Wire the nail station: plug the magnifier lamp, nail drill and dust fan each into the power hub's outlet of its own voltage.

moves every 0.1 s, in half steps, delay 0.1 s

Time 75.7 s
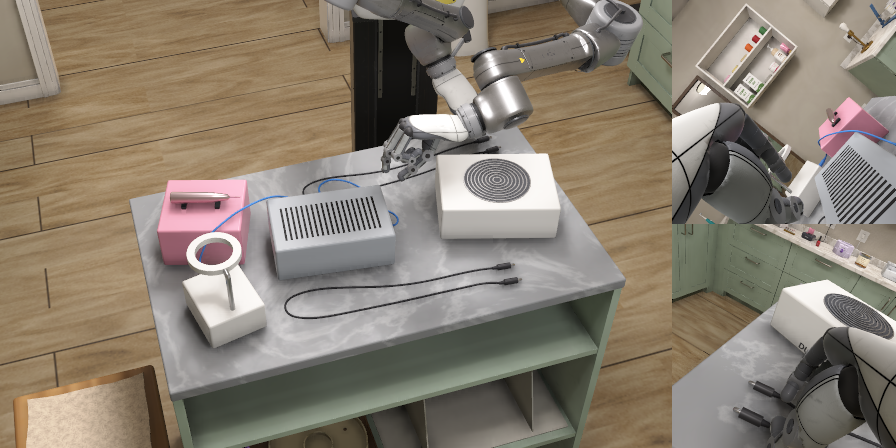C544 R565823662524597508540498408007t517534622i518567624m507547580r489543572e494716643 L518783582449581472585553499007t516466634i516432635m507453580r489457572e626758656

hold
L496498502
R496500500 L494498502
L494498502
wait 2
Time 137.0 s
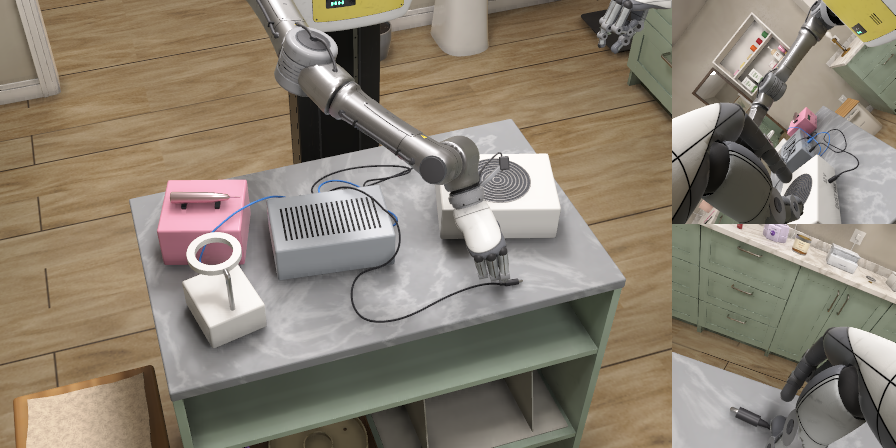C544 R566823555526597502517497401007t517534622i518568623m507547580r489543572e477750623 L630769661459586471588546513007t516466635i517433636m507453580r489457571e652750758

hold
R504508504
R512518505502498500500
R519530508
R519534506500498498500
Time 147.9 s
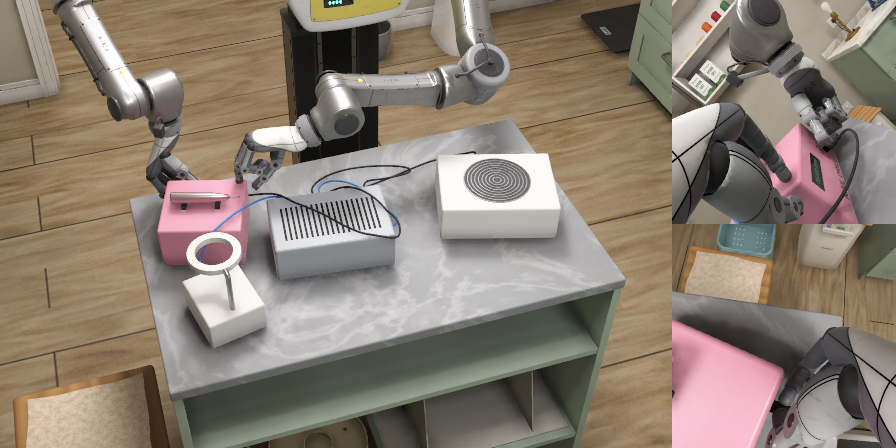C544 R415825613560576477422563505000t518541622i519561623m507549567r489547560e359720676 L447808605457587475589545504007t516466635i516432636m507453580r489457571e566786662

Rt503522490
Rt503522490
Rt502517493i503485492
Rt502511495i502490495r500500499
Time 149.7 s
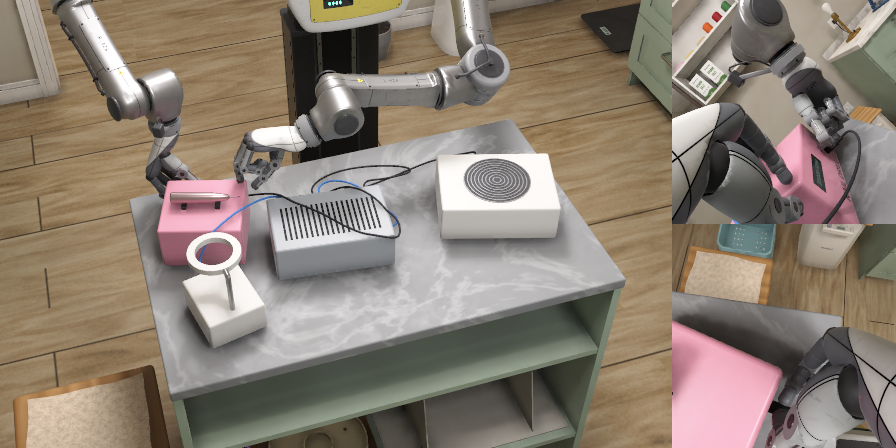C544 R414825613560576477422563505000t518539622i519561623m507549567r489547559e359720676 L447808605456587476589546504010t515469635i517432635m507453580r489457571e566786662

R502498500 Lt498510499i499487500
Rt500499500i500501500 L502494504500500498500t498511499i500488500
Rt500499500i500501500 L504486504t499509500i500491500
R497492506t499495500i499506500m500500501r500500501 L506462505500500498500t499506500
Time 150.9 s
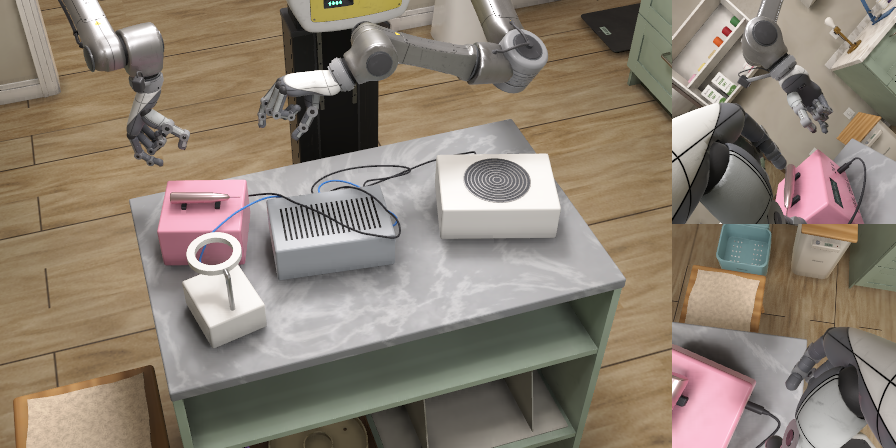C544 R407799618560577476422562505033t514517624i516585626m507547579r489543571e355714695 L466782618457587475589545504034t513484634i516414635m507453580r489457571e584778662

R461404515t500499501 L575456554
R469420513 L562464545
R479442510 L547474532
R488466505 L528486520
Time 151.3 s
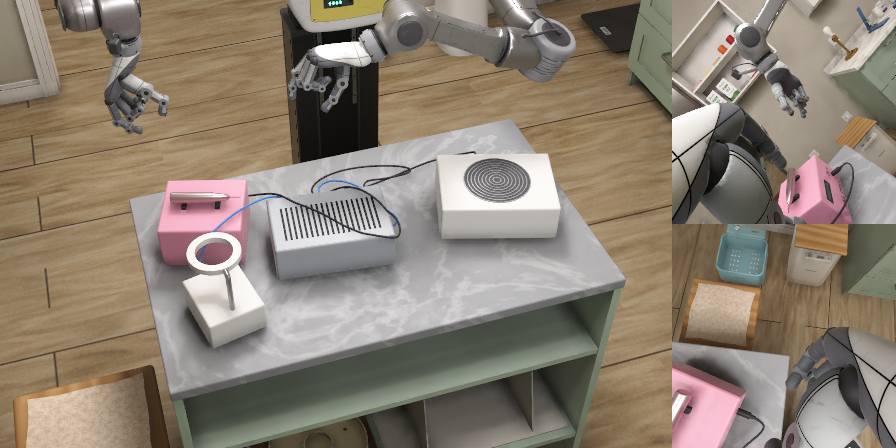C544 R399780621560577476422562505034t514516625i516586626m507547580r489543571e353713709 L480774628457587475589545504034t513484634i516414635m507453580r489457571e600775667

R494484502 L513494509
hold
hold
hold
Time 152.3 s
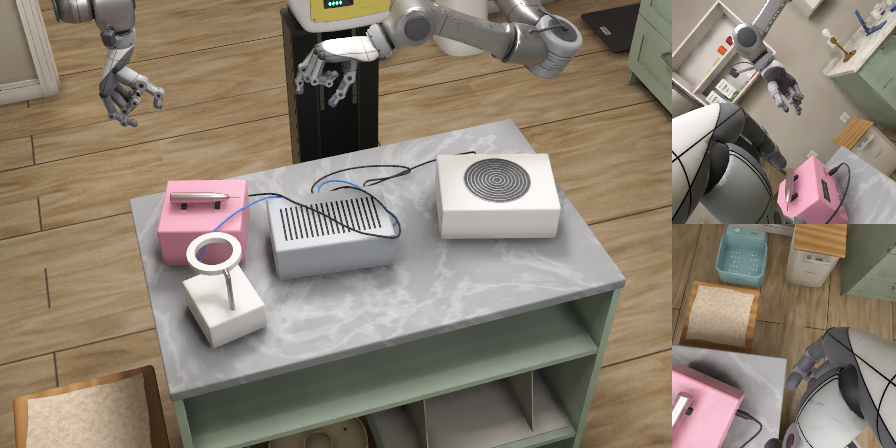C544 R399778621560576477422563505034t514516625i516586626m507547580r489543571e353713710 L482773629458587476590544504034t513484634i516414635m507453580r489457571e602774668

done
